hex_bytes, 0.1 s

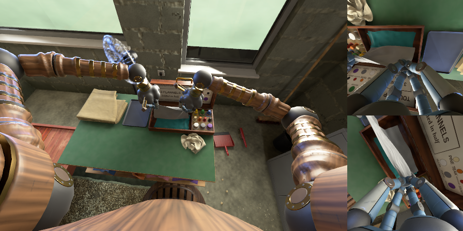R 78 686 481, -17 98 13, 96 13 23, 0, tips 0 -8 180, 10 0 181, 0 12 184, -10 2 183. L -115 681 507, 17 98 10, -75 20 -64, 0, tips 0 11 182, 12 4 184, -1 -7 182, -11 1 182. Camera 1703, 0 85 53, 100 0 0

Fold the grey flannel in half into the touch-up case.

7D27FE8327FD7F97CAFFF800800800800800800800800800800800800825834834800800800FFF800800800800800800800800800800800800
